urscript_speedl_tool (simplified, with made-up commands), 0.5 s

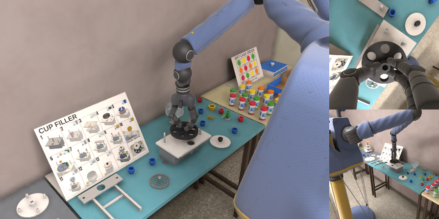R 78 775 1139, 4 100 0, 95 -3 -31, 12, tips 0 -19 175, 15 16 178, -15 16 177. Base. Camera 961, -1 52 86, 100 1 0

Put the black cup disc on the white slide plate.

speedl(in_tool([-0.001, -0.002, 0.024, -0.02, 0.00, 0.00]), a=5)
rq_move(255)
set_thumb([0.000, 0.000, 0.000])
set_index([0.000, 0.000, 0.000])
set_middle([0.000, 0.000, 0.000])
set_base([0.000, 0.000, 0.000])
